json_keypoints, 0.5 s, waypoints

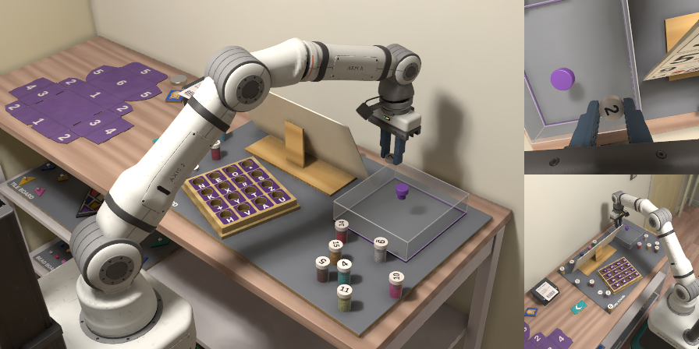R 685 -206 137, -1 0 -100, 16 99 0, 27. Base. Camera -397 -885 996, 57 58 -58, 68 -73 -5
{"arm": {"points": [686.6, -206.0, 256.6, 681.7, -229.0, 136.6, 689.2, -182.5, 136.6]}, "base": [0.0, 0.0, 0.000]}

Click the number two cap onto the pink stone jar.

{"arm": {"points": [762.8, -30.6, 239.0, 759.5, -48.6, 119.1, 765.2, -13.7, 118.9]}, "base": [0.2, 0.0, 0.000]}
